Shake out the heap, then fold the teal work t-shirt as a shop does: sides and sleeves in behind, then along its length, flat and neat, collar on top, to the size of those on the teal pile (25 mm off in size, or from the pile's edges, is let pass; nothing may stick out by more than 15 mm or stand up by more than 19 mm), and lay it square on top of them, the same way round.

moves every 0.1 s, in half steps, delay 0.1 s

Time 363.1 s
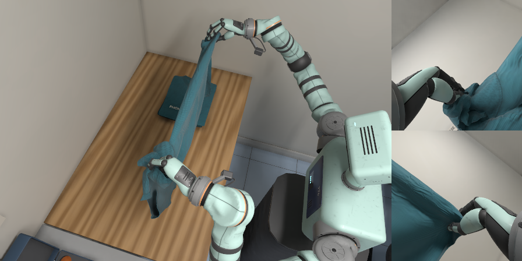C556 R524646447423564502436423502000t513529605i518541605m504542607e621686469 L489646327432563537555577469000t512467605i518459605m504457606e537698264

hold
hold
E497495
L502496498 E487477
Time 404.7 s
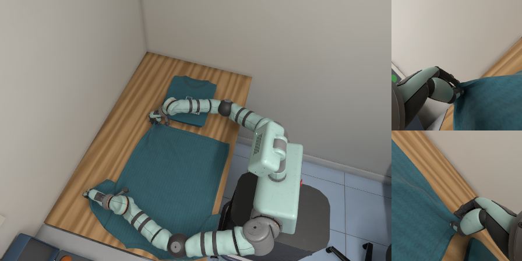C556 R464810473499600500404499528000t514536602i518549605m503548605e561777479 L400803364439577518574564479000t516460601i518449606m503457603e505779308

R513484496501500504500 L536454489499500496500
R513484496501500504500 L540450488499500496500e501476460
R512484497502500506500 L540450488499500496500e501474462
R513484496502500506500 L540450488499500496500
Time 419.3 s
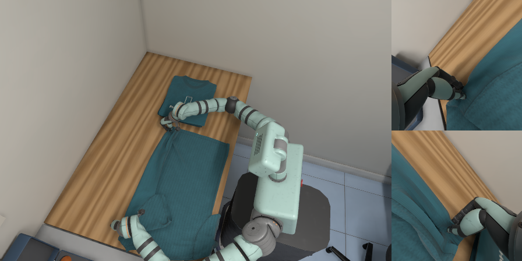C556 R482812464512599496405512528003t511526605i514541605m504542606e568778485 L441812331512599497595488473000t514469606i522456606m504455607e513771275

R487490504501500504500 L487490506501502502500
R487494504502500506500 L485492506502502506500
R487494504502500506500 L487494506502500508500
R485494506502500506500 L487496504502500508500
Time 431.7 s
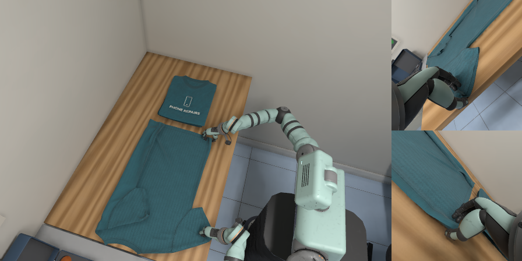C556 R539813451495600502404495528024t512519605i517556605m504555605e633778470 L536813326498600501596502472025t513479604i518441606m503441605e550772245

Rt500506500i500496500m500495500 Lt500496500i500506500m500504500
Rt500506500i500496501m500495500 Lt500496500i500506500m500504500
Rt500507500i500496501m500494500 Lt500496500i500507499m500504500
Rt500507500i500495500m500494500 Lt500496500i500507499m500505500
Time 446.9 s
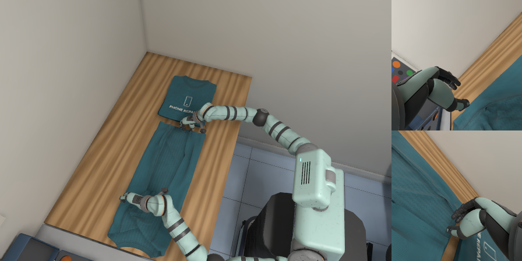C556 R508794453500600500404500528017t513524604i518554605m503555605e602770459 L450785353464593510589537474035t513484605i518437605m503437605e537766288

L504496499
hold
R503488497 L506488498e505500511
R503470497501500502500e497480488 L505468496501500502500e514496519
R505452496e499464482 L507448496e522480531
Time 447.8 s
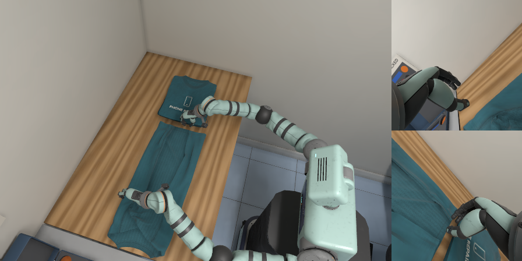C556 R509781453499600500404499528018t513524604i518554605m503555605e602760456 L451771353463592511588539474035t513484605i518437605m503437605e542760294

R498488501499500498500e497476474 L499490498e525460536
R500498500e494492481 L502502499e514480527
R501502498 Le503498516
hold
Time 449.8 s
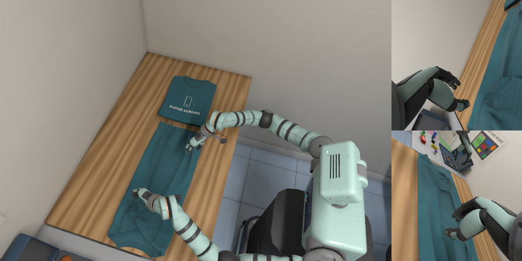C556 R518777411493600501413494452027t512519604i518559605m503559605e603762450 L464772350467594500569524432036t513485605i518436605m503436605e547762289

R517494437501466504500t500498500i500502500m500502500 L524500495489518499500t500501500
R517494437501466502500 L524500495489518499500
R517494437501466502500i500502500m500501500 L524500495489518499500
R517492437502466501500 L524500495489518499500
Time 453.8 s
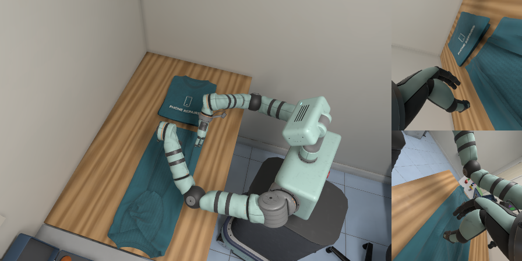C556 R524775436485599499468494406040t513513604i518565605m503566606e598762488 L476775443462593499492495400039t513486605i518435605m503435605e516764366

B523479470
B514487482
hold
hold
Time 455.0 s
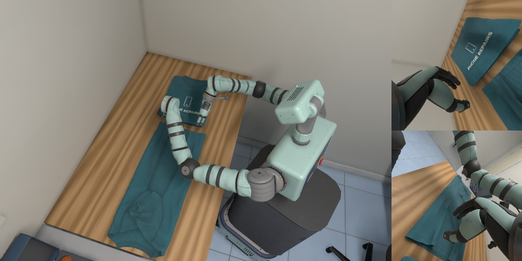C556 R526775455485599500461494408040t513513604i518565605m503566606e602762499 L479775467462593502484495401039t513486605i518435605m503435605e514763382

E500503
E500513
E500524
E500525
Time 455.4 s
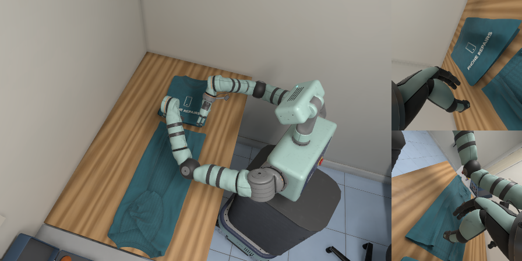C556 R526775455485599500461494408040t513513604i518565605m503566606e602762499 L479775467462593502484495401039t513486605i518435605m503435605e514763382

hold
hold
hold
hold
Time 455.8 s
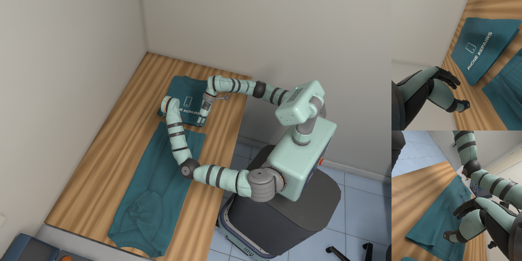C556 R526775455485599500461494408040t513513604i518565605m503566606e602762499 L479775467462593502484495401039t513486605i518435605m503435605e514763382

hold
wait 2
R504526502 L501524504
R504554505 L499554508
R502562506 L499564511
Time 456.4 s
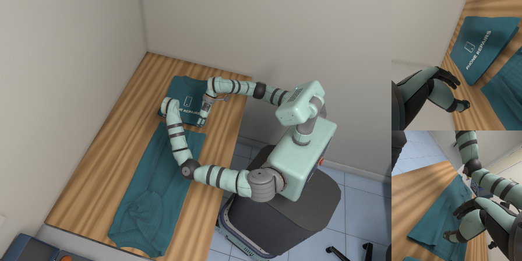C556 R527781456485599500461494408040t513513604i518565605m503566606e604766498 L479781468462593501484495401039t513486605i518435605m503435605e515766382

R502562506 L499562511
R504562505 L500560510
R505562503 L502562509
R504562505 L500562510
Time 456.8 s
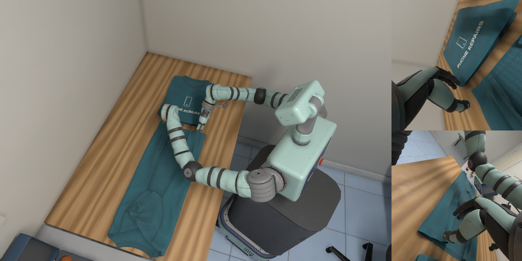C556 R527794457485599500461494408040t513513604i518565605m503566606e606773497 L478794470462593502484495401039t513486605i518435605m503435605e517771383

R502558506 L499558508
R501534502 L499532506
hold
R503496498 L503496498
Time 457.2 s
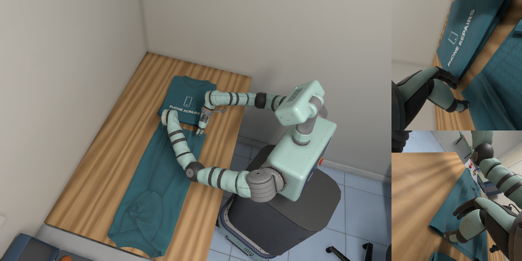C556 R527804458485599500461494408040t513513604i518565605m503566606e609779495 L477804472462593502484495401039t513486605i518435605m503435605e520775384

hold
hold
hold
R501498502
R502498503
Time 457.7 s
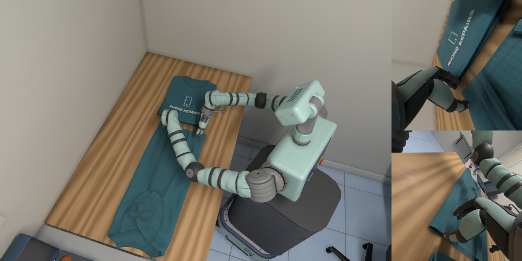C556 R527804458485599500461494408040t513513604i518565605m503566606e609779495 L477804472462593502484495401039t513486605i518435605m503435605e520775384

hold
hold
hold
R502508499 L503510500
R503520500 L504522502
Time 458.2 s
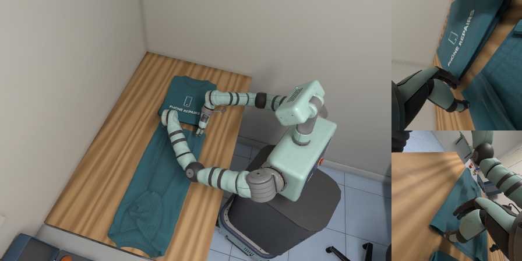C556 R527805458485599500461494408040t513513604i518565605m503566606e609779495 L477805472462593502484495401039t513486605i518435605m503435605e520775384

R503526500 L504524502
R503524500 L503522500
R503518500 L502518499
R503512500 L502510499m500498500
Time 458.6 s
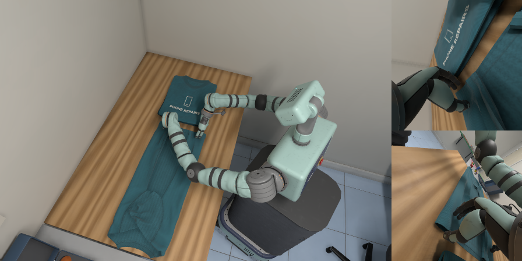C556 R527811458485599500461494408040t513513604i518565605m503566606e611782493 L478811472462593502484495401038t513486605i518435605m503436605e521777384

R502508499 L503506500
R502506499 L503506500
L503504500m501498500
R501502502502500499500i500501500 Lm501498500
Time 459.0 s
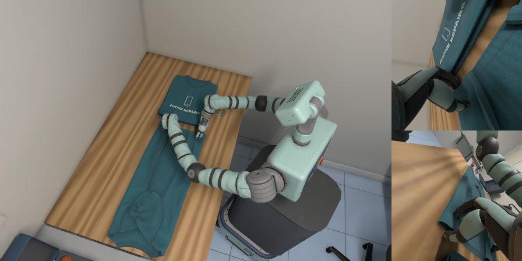C556 R527812458485599500461494408040t513513604i518565605m503566606e611783493 L477812472462593502484496401039t513487605i518435605m503435605e522777384

Li500499500
hold
Rm500499499
Rt500503500i500497500m500496499 Lt500496500i500503500m500502500
Rt500505500i500495500m500495500 Lt500495500i500504500m500504500
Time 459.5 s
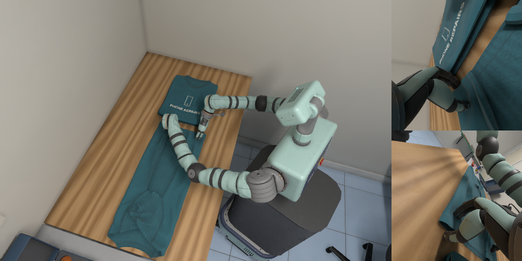C556 R527812458485599500461494408039t513513604i518565605m503565605e611783493 L478812472462593502484496401039t512486605i517435605m504435605e522777385

Lt500495500m500505500
Rt500504500i500495500m500496500 Lt500495500i501504500m500505500
Rt500504500i500495500m500495500 Lt500495500i501504500m500505500
Rt500504500i500495500m500495500 Lt500495500i501504500m500505500
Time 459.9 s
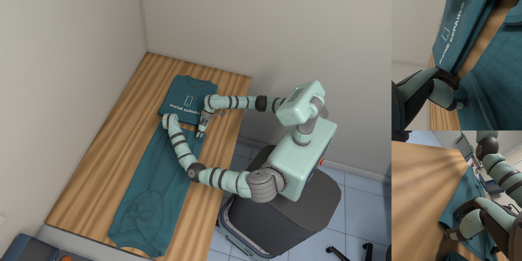C556 R527812458485599500461494408030t513519604i518563605m503559605e610783493 L478812472462593502484496401029t512481605i517438605m504441605e522777385

Rt500504500i500495500m500495500 Lt501495500i500505500m500505500
Rt500504500i500494500m500495500 Lt501495500m500505500
Rt500504500i500494500m500495500 Lt501495500i500505500m500505500
Rt500504500i500498500m500495500 Lt500495500i500505500m500505500
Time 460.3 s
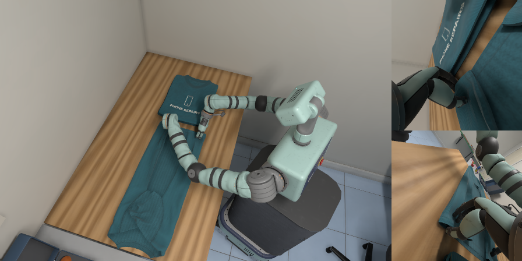C556 R527812458485599500461494408022t513523604i518561606m503554605e610782493 L478812472462593502484496401020t512476605i517442605m504447605e522777385

Rt500504500m500495500 Lt500494500i500505500m500505500
Rt500504500m500495500 Lt500494500i500506500m500505500
R503504500t500504500m500494500 Lt501493500i500506500m500505500
Rt500505500m500494500 Lt501493500i501506500m500505500
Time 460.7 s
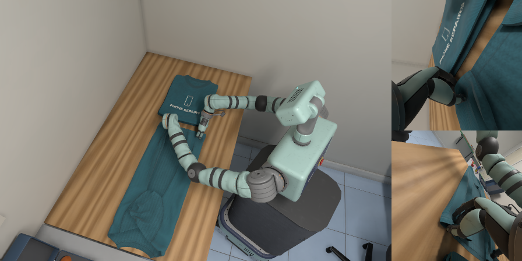C556 R527812458485599500461494408016t513527605i517561606m503549606e610783493 L478812472462593502484495401009t512471605i517447606m504452605e522777385

Rt500505500m500493499 Lt501493500i501507500m500505500
Rt500506500m500498499 Lt500492499i500508499m500506500
Rt500506500 Lt500491498i500508499m500506499
Rt500507500 Lt500492499i500508499m500506499
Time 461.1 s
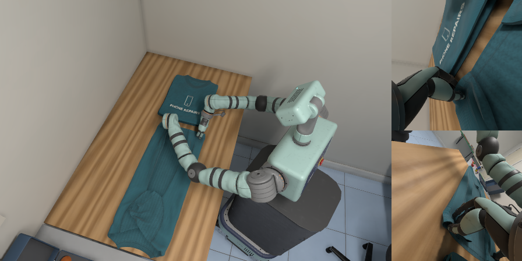C556 R527812458485599500461494408011t512530605i517560606m503547606e611783493 L478812472462593502484495401001t512468606i518453606m503457606e522777385

Rt501508499 Lt501495499i500508499m500504499
Rt501509499 Li500508498m500502499
Rt501509497i500494499m501496498 Lt502484496i499508497m500505497
Rt502517493i500487497m501492497 Lt503473490i498513494m501509495
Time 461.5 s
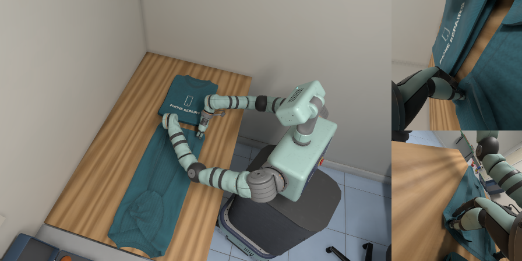C556 R527812458485599500461494408004t513538605i517560606m503548606e611783493 L478812472462593502484495401000t512469606i519456606m503457607e522777385

Rt503526487i500480494m501487495 Lt504464484i497519490m501512493
Rt503526487i500481494m501487495 Lt505464483i497521490
Lm500513493
Rm500488494
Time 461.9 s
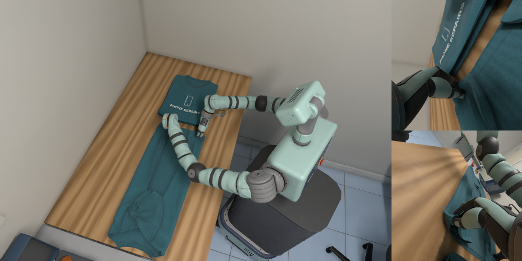C556 R527812458485599500461494408000t515542604i519554605m505546606e610782493 L478812472462593502484495401000t513467606i519455606m505457607e522777385

Ri498485494
hold
hold
hold
R501504502
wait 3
R502490499502500499500 L500488497
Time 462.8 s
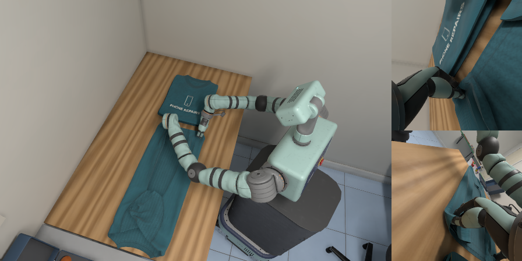C556 R527812458485599500461494408000t515543604i518554605m504545606e611782493 L478812472462593502484495401000t512467606i519455606m505457607e522777385

R499476496503500498500 L501474494502500499500
R498466494506500498500 L499464493504500499500t504467486i497518492m499512494
R501460492e486484501 L501460492506500501500t502475491i498513494m499509495
R502454486504502499500e484482500 L502454486t501479493i498511496m498508496
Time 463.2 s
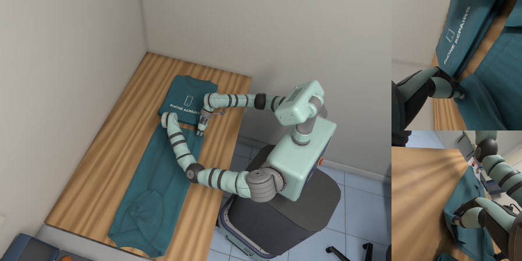C556 R526806457486599503461498408000t515543604i518554605m504545606e608779494 L477806471462593504484498401000t513467606i519455606m506456607e520776383

R499450483 L498450481503500500500
R496446482502500499500 L495448481
R496450482 L496452482502500499500
R498470488 L500468490
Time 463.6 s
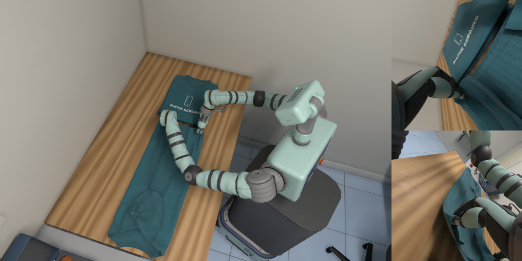C556 R525796453487599505460500408000t515543604i518554605m504545606e604773494 L476796467463593506484500401000t512467606i518455606m503457607e517774379

L502486496
R503496500
hold
hold
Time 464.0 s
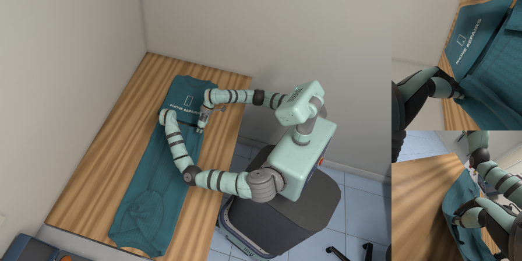C556 R525794453487599505460500408000t515543604i518554605m504545606e604772494 L476794467463593506484500401000t512467606i518455606m503457607e517773379

hold
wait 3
R498476484506500498500 L499476483504500499500
R492454468510500497500 L494454467510500500500
R490446459510500497500 L492446461512500498500
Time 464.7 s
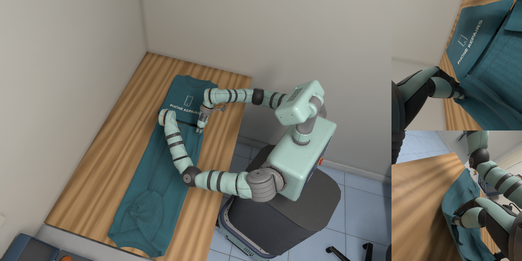C556 R524790450489599509460504408000t515543604i518554605m504545606e600768494 L475789464463592509484503401000t512467606i518455606m503457607e515773375

R492448458509500495500 L490448459512500496500t503476491i498513494m501509495
R491452453511500494500 L488452453513500497500t502478493i498511496m501508496
R488456446513500494500 L486456447514500499500
R487458442515500493500 L484458441516500498500t503476491i499514494m501509495
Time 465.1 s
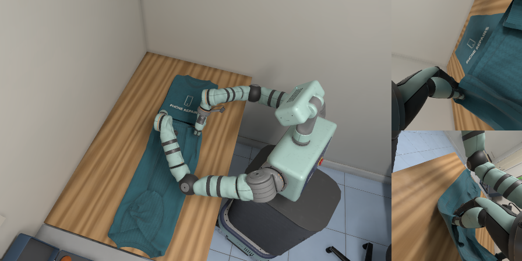C556 R522780440493598518461514409000t515543604i518554605m504545606e591756488 L472779454465592519484514402000t511467606i517455606m503457607e513773365

R488460443513500494500 L485462446515502496500t504473490i499515494m501510495
R495474465509500498500 L492476468509502498500t504470488i500517492m502511494
R503490490 L500490490t505473490i502516494m502510495
Lt504479493i503512496m501508496
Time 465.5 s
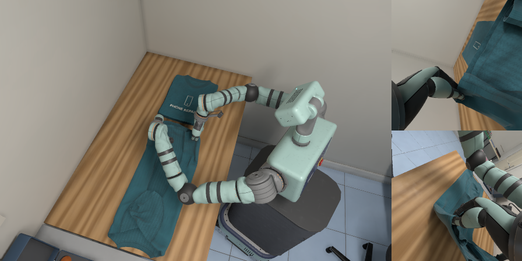C556 R520775432496597525461521410000t515543604i518554605m504545606e586749482 L469774446466591526484521404000t511467606i516455606m505457607e512773359

hold
hold
Lm501508496
R503496498
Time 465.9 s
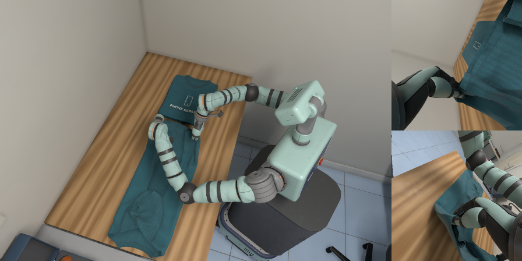C556 R520775432495597525461521410000t515543604i518554605m504545606e586749482 L470774446466591525484521404000t512465606i520457606m503457607e512773358

hold
L504496502
hold
hold
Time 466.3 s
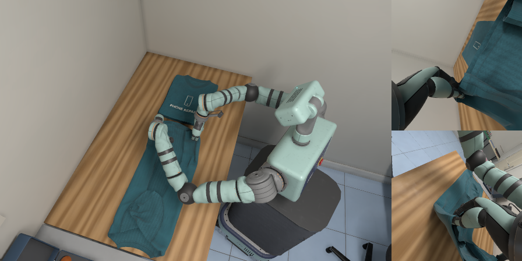C556 R520774432495597525461521410000t515543604i518554605m504545606e586749482 L470774446466591525484521404000t512465606i520457606m503457607e512773359

hold
B499502500
B497507500
B494515500
B490525500
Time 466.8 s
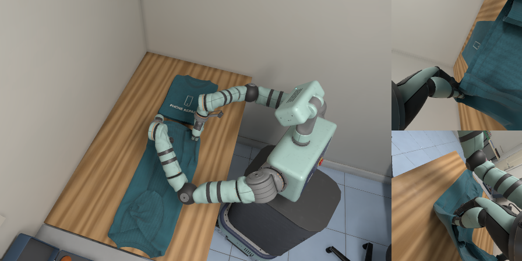C556 R519775430495597524461520410000t515543604i518554605m504545606e585749478 L469774445466591525484520403000t512465606i520457606m503457607e511773355

B487533500
B484540500
B481547500
B478552500
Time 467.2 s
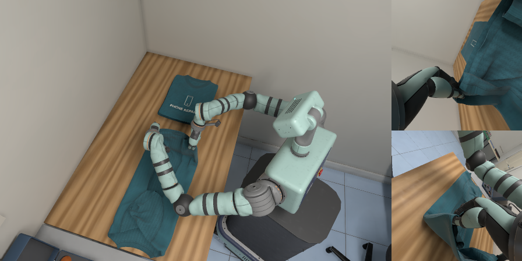C556 R514774414495597524461521410000t515543604i518554605m504545606e579749460 L464774428466591525484521404000t512465606i520457606m503457607e506773337

R502498496 B477556500
B476559500
B475562500
B474563500
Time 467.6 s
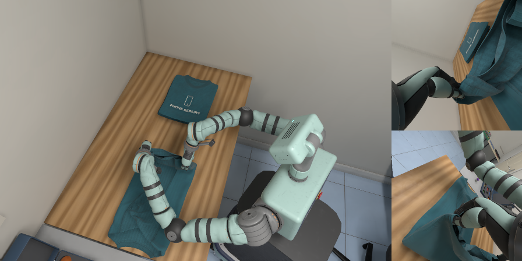C556 R507775387495597525461521410000t515543604i518554605m504545606e572749433 L457774402466591525484521404000t512465606i520457606m503457607e498773310

B474562500
B475560501
B477557501
B479552500
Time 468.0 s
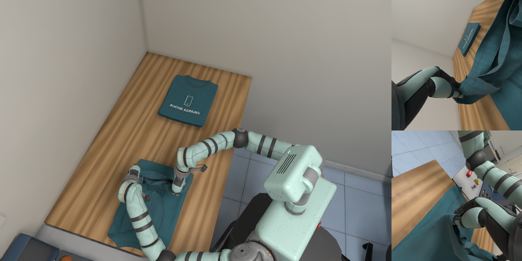C556 R498775358495597525461521410000t515543604i518554605m504545606e564749405 L448774372466591525484521404000t512465606i520457606m503457607e490773282

B481547500
B483541500
B486534500
B489526500
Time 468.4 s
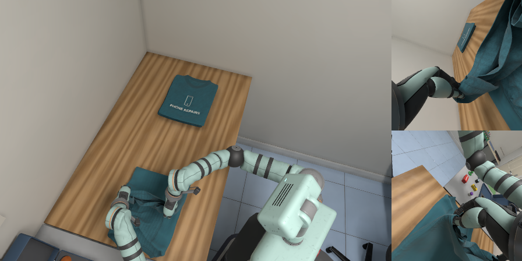C556 R492775337495597525461521410000t515543604i518554605m504545606e558749386 L442775352466591525484521404000t512465606i520457606m503457607e484773263

B493517500
B497509500
hold
hold
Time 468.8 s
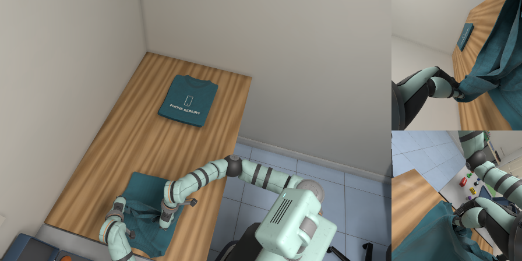C556 R490775330495597525461521410000t515543604i518554605m504545606e557749381 L440774345466591525484521404000t512465606i520457606m503457607e483772258

hold
hold
hold
hold
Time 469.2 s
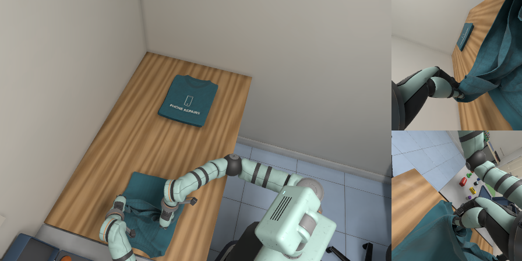C556 R490775331495597524461521410000t515543604i518554605m504545606e556749381 L440774346466591525484521404000t512465606i520457606m503457607e483773258

hold
hold
hold
hold
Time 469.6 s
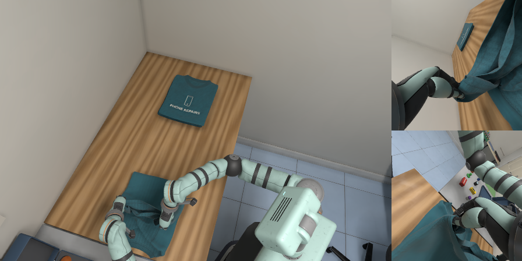C556 R490775331495597524461521410000t515543604i518554605m504545606e556749381 L440774346466591525484521404000t512465606i520457606m503457607e483773258

hold
hold
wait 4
R500518484502500499500 L499518486503500500500
R495542468504500499500 L492542471504500499500
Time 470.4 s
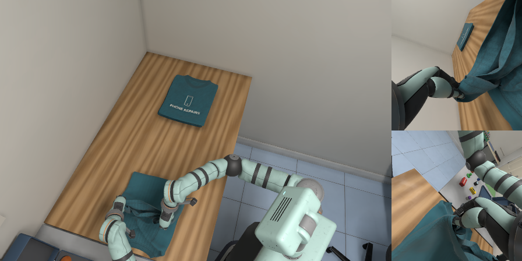C556 R490775331495597525461521410000t515543604i518554605m504545606e556750380 L440775345466591526484521404000t512465606i520457606m503457607e483774256

R491550463506500498500 L490550465507500499500
R493548462506500498500 L491548466507500499500
R494546464506500498500 L492548468504500499500
R497546467504500499500 L492548468504498499500
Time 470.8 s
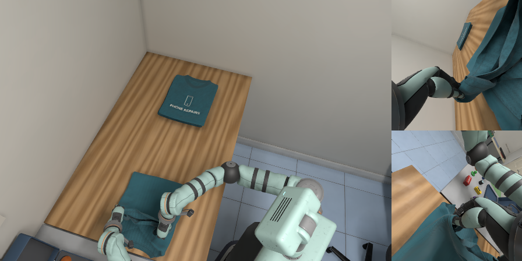C556 R488787322498596529462526411000t515543604i518554605m504545606e553754371 L437787338467590530484526405000t512465606i520457606m503457607e488781249

R498542471504500499500 L495542474506498501500
R497536477506500498500e492504471 L495536481506500501500
R497534480507500499500e490492475 L496534482504500499500
R498532478504500499500e491490476 L498534481506500498500
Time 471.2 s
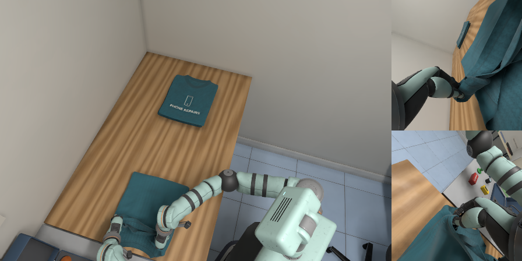C556 R487796317499595532462530412000t515543604i518554605m504545606e552756366 L436795333467588533484530406000t512465606i520457606m503457607e491786246

R498532478504500499500e493490472 L498532481507500499500
R498530481504500499500e492492471 L496530482
R501516489e495494481 L500518490503500500500
R503504498e497500492
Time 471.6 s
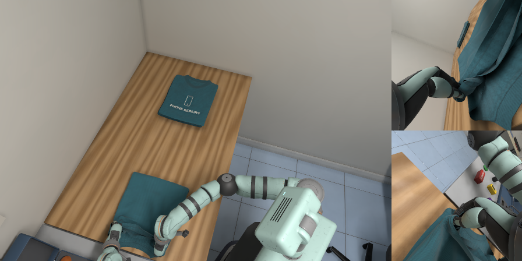C556 R486803312501593536463534414000t515543604i518554605m504545606e551753361 L434803329468587537485534407000t512465606i520457606m503457607e495790244

R504496502500500500500
R504496502
hold
hold
